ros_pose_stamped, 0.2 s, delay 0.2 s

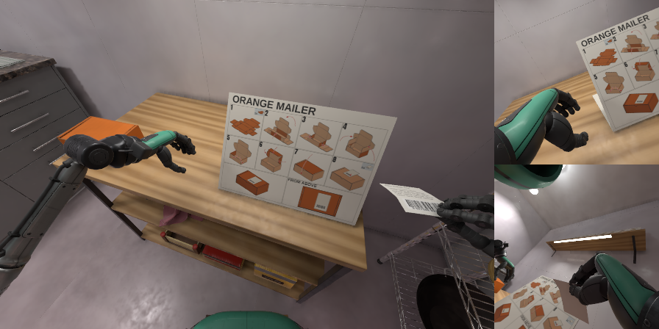R 293 -333 1006, 71 66 -24, 18 16 97, 0, tips 15 39 124, 21 50 125, 4 50 125, -13 48 122, -27 49 109. L 513 169 912, 15 -38 -91, -93 25 -26, 45, tips 15 -16 124, 21 -76 125, 4 -77 125, -13 -77 122, -27 -79 109. Base. Head 0 39. Camera 143 -2 1286, 68 0 -73, 0 -100 0
right_pose: {position: {x: 0.2929, y: -0.3332, z: 1.0061}, orientation: {x: 0.313, y: 0.723, z: 0.565, w: 0.244}}
right_gripper: {position: 0.0000}
right_thumb: {thumb_x: 0.0149, thumb_y: 0.0391, thumb_z: 0.1240}
right_index: {index_x: 0.0210, index_y: 0.0503, index_z: 0.1252}
right_middle: {middle_x: 0.0043, middle_y: 0.0498, middle_z: 0.1250}
right_ring: {ring_x: -0.0128, ring_y: 0.0482, ring_z: 0.1216}
right_little: {little_x: -0.0272, little_y: 0.0491, little_z: 0.1092}
left_pose: {position: {x: 0.5127, y: 0.1692, z: 0.9120}, orientation: {x: 0.576, y: -0.790, z: 0.204, w: 0.052}}
left_gripper: {position: 0.0451}
left_thumb: {thumb_x: 0.0146, thumb_y: -0.0164, thumb_z: 0.1243}
left_index: {index_x: 0.0209, index_y: -0.0765, index_z: 0.1251}
left_middle: {middle_x: 0.0041, middle_y: -0.0767, middle_z: 0.1253}
left_ring: {ring_x: -0.0128, ring_y: -0.0772, ring_z: 0.1219}
left_little: {little_x: -0.0273, little_y: -0.0793, little_z: 0.1094}
base: {forward: 0.0000, left: 0.0000, turn_left: 0.000}
head: {pan: -0.001, tilt: 0.681}

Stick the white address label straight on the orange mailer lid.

right_pose: {position: {x: 0.2930, y: -0.3317, z: 1.0069}, orientation: {x: 0.313, y: 0.723, z: 0.565, w: 0.245}}
right_gripper: {position: 0.0003}
right_thumb: {thumb_x: 0.0161, thumb_y: 0.0513, thumb_z: 0.1198}
right_index: {index_x: 0.0201, index_y: 0.0417, index_z: 0.1215}
right_middle: {middle_x: 0.0039, middle_y: 0.0472, middle_z: 0.1242}
right_ring: {ring_x: -0.0126, ring_y: 0.0470, ring_z: 0.1211}
right_little: {little_x: -0.0273, little_y: 0.0490, little_z: 0.1092}
left_pose: {position: {x: 0.5130, y: 0.1707, z: 0.9114}, orientation: {x: 0.576, y: -0.790, z: 0.205, w: 0.053}}
left_gripper: {position: 0.0453}
left_thumb: {thumb_x: 0.0145, thumb_y: -0.0164, thumb_z: 0.1242}
left_ring: {ring_x: -0.0128, ring_y: -0.0773, ring_z: 0.1220}
left_little: {little_x: -0.0273, little_y: -0.0794, little_z: 0.1094}
base: {forward: 0.0107, left: 0.0828, turn_left: -0.037}
head: {pan: 0.000, tilt: 0.681}
